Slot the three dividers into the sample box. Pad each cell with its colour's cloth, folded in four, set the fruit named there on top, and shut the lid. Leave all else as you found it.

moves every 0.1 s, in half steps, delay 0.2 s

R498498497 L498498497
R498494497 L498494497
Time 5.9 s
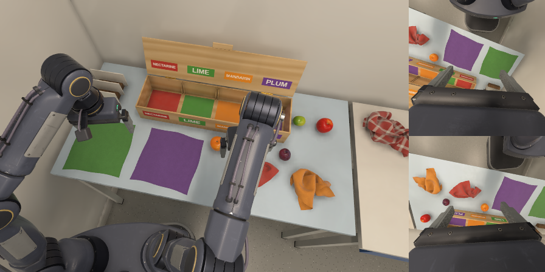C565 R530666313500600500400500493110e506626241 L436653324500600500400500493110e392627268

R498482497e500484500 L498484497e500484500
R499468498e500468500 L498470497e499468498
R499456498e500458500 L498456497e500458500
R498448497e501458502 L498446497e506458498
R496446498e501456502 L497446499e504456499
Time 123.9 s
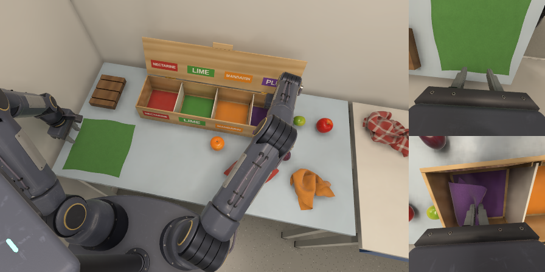C565 R575736384500600500402500519007e547647317 L368731357500600500485500401046e383608316

R490506500
R490506500
R490506500
R491506501
R491506501
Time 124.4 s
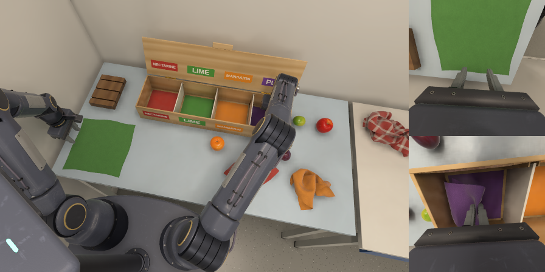C565 R573738384500600500402500519007e547647318 L368731357500600500485500401046e383608316

R490506500
R492504498
R492504498
R490506500
R490506500
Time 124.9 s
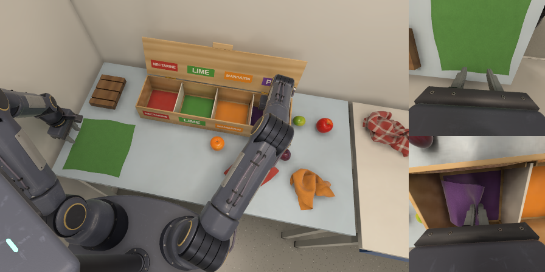C565 R571740385500600500402500519007e546647318 L368731357500600500485500401046e383608316

R491504501
R491504501
R490506500
R490506500
R490506500
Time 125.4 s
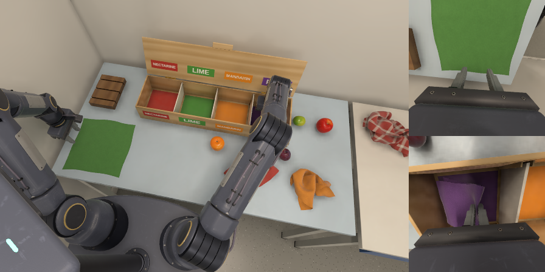C565 R568742386500600500402500519007e545648319 L368731357500600500485500401046e383608316

R490506500
R490506500
R490506500e502508503
R490506500e502508503
R493506500e500506500
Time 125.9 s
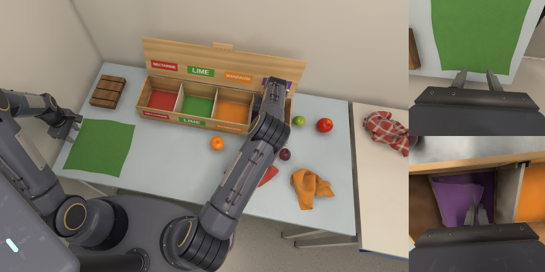C565 R566744386500600500402500519007e544648320 L368731357500600500485500401046e383608316

R491506501
R492506498
R490506500
R493504500
R494502499
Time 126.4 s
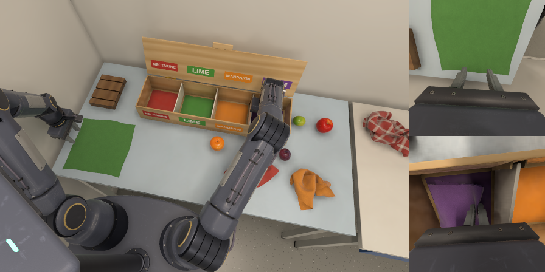C565 R564746386500600500402500519007e544649320 L368731357500600500485500401046e383608316

hold
hold
hold
R499498498500500500521
hold
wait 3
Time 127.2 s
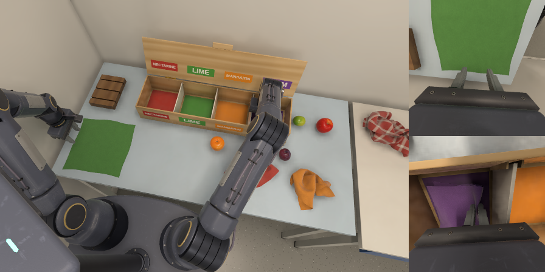C565 R563747387500600500402500519008e544649321 L368731357500600500485500401046e383608316

hold
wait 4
R501488497
R501476497
R499462498
R498454497
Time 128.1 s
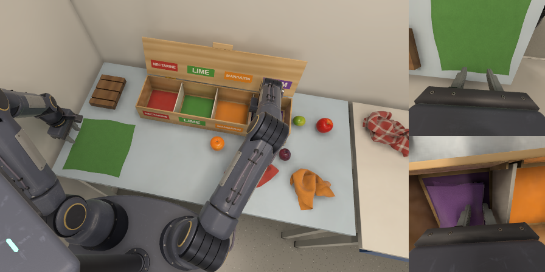C565 R563745387500600500402500519028e544648320 L368731357500600500485500401046e383608316

R499448498
R501448497
R502448499
R501450497
R502450499
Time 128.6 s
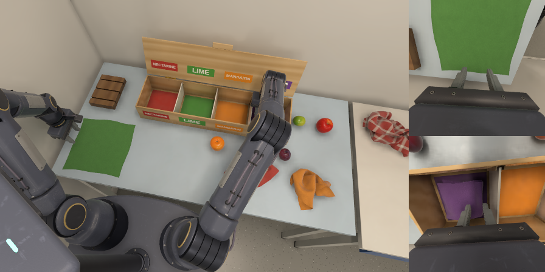C565 R563733386500600500402500519028e543641317 L368731357500600500485500401046e383608316

R499452496
R493452490
R486458483
R485466481
R488476482
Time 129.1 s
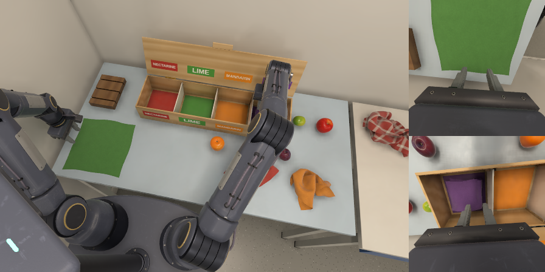C565 R562720385500600500402500519028e541633313 L368731357500600500485500401046e383608316

R491488487
hold
R499498498
hold
R498498497500498500518
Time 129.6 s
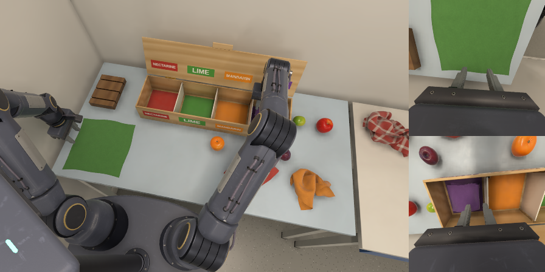C565 R560716382500600500402500519028e541630311 L368731357500600500485500401046e383608316

R487498492500496500500 L499500498
R474494486502492499500 L499502498
R460492481502486499500 L499504498
R452494475500482500500 L498504497
R442494472500480500500 L496504498
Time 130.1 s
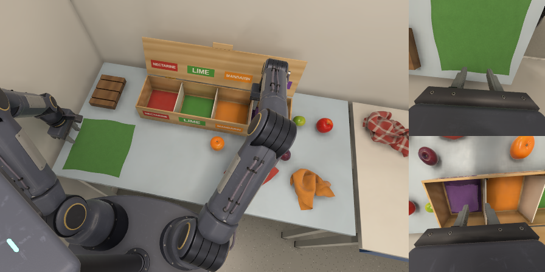C565 R556716381500600501401500515046e539626309 L368732357500600500485500401046e383608316

R432492467500478500500 L497506499
R423492465499474498500 L497508499
R414494462499472498500 L497510499
R409496462498470501500 L496510498
R408496463498470501500 L496508498501500502500
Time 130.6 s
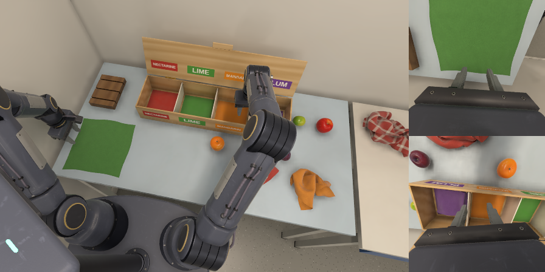C565 R539714373501600501400501494046e534617303 L367734357500600499485500401046e383609318

R410496467500470500500 L497508499
R408496468500470500500 L497508499
R409498472500470500500 L497508499
R410500474500470500500 L496508498
R408500475498470501500 L496510498
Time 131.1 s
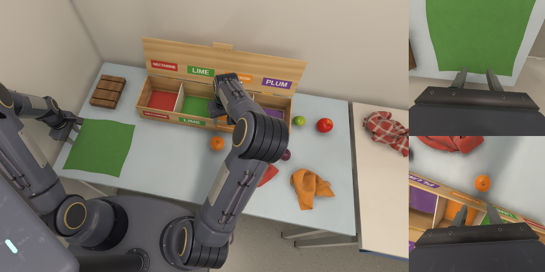C565 R514714364501600500406501467046e527611300 L366736357500600500485500401046e382611320

R407502476498472501500 L499510498
R403504479500472500500 L500508500
R399506479500472500500 L499508498
R397506480500472500500 L499508498
R400508481501472502500 L501508497
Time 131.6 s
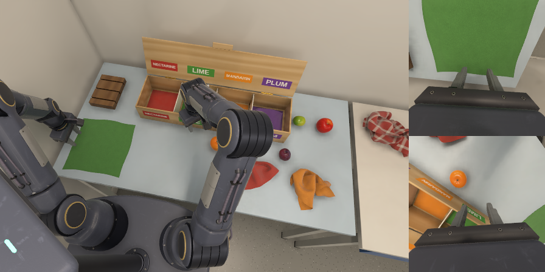C565 R489715358501600500418501442046e518611303 L365739358500600500485500401046e382613322

R398510482499472503500 L502508499
R402512484498472501500 L501508497
R401514485500472500500 L502508499
R401516485500472500500 L502510499
R402516487501472502500 L501510497
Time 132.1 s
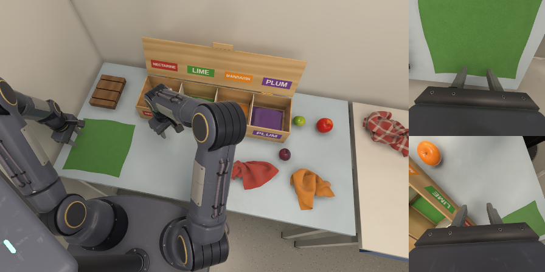C565 R462718354501600500436500423046e504614309 L365742358500600500485500401046e381614324

R407518488501472502500 L501508497
R410520488500470500500 L501508497
R415522492500472500500e447538526 L502508499
R421524493501472502500 L502508499
R423526494501472502500 L502508499
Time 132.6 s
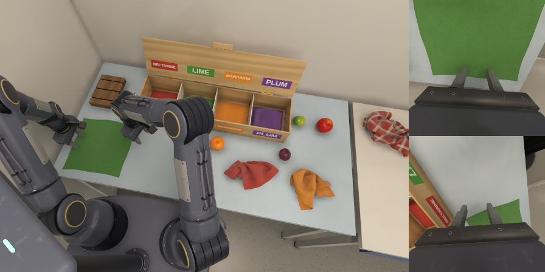C565 R436723352501600500459500409046e488622316 L365745357500600500485500401046e381616326

R422538495501476502500 L502508499
R425552496500482500500 L501508497
R437562497500484500500 L501508497
R458562499501486502500 L501506497
R482558498501492502500 L503504498
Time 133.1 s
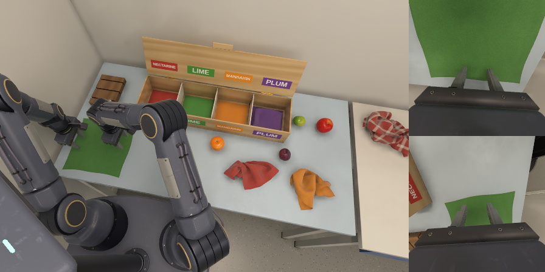C565 R415734351501600499479500402046e472635321 L365747358500600500485500401046e380618328

R496552498501496502500 L503504498
R501546497 L503504498
R502534499 L502502499
R502518499
R502504499
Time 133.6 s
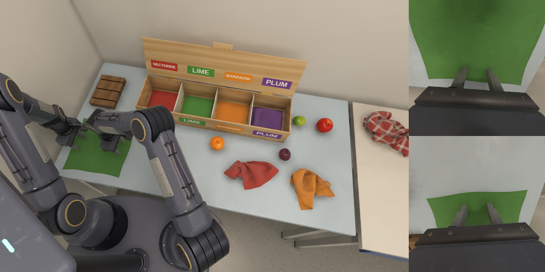C565 R411748350501600500485500401046e468644323 L365749358500600500485500401046e380619329

hold
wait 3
R503500498
hold
hold
hold
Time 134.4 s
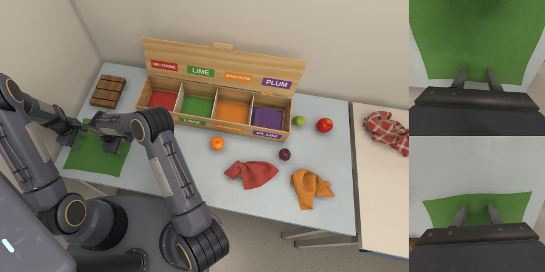C565 R411750351500600500485500401046e468644323 L365749358500600500485500401046e380619329

R502500499 L501502497
R501502497 L502508496
R501506497500498500500 L502510496
R501506497 L502506496
R502506499 L501504497
hold
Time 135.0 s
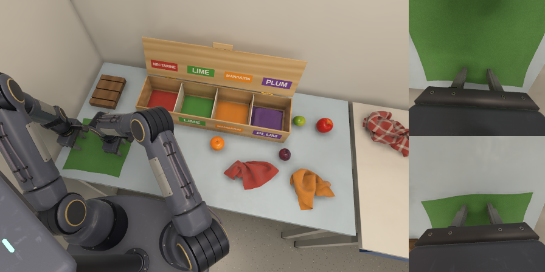C565 R411751351500600500486500401046e467645323 L365751357500600500485500401046e380620329

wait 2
R502506499500500500490 L501504497500500500490
R502504499500500500490 L501502497500500500490
R501504497500500500490 L501502497500498500490
R501504497500500500490
R502504496500500500490 L502502496500500500490
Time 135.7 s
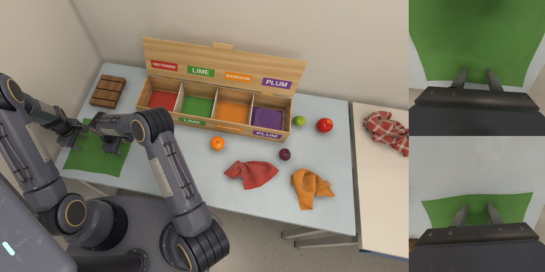C565 R411751351500600500486500401036e467645323 L365751358500600500485500401038e380620329

R502504496500500500490 L501502497500500500490
R503504498500500500490 L501502497500500500490
R503504498500500500490
R503504498500500500492 L502504496500500500490
R502504496500500500493 L502502496500500500490
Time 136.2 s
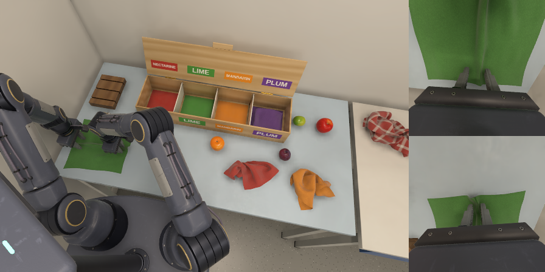C565 R411751351500600500485500401013e467645323 L365751358500600500485500401027e379620329

L502502496500500500490
L501502497500500500492
L501504497500500500494
L501504497500500500495
L501502497
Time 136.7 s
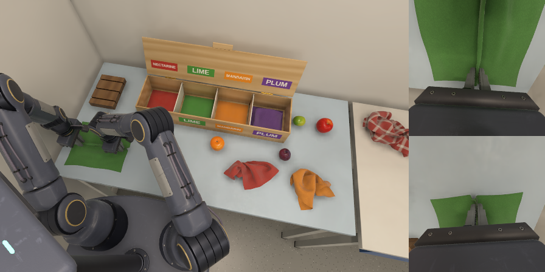C565 R411751351500600500485500401004e467645323 L365751357500600500485500401008e379620329

R503506498
hold
hold
R502504496
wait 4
R503506498
hold
hold
R502504496 L501504497
hold
hold
L501502497
R503506498
hold
hold
R502504496
hold
L501504497
hold
R503506498 L501502497
hold
hold
R502504496
hold
hold
hold
R503506498
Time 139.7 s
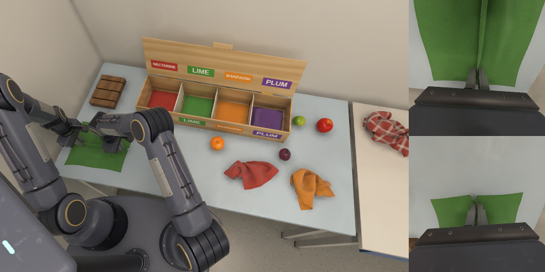C565 R411751351500600500485500401004e467645323 L365751357500600500485500401006e379620329

L501504497
hold
R502504496
L501502497
hold
R503506498
hold
hold
R502504496 L501504497
hold
L501502497
hold
R503506498
hold
hold
R502504496
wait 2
R503498498 L501498497
R502492496 L501492497
R502486496 L501486497
R502480496 L499480498
R502476496 L500476500
R502472496 L502472499
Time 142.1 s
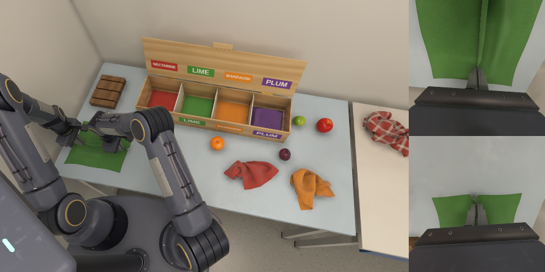C565 R411749351500600500485500401004e468643323 L365748357500600500485500401002e380618328

R502470496 L501468497
R502466496 L501466497501502502500
R502464496 L501464497
R502460496 L502460496
R505456497 L502456496
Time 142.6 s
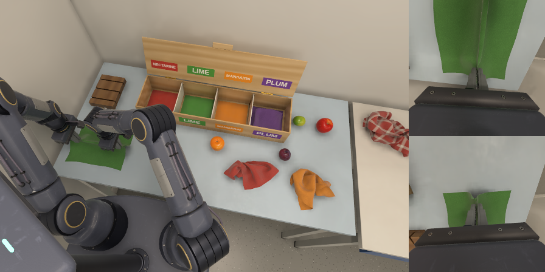C565 R411740350500600500485500401004e470638321 L365740357500600501484501401002e382613322

R507450496 L504452495
R508450494 L506452494
R509452492 L508452494
R509458492 L510458493
R510462493 L510462493
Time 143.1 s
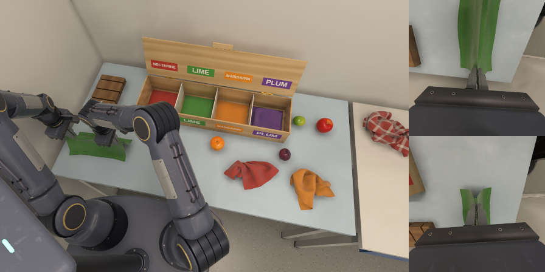C565 R412728349500600500485500401004e474631318 L366728356500600501484500401002e384606313

R513474494 L510474490
R514484493 L513482491
R519490489500502500500 L518490490
R523492487 L522492490
R527494486 L528494488
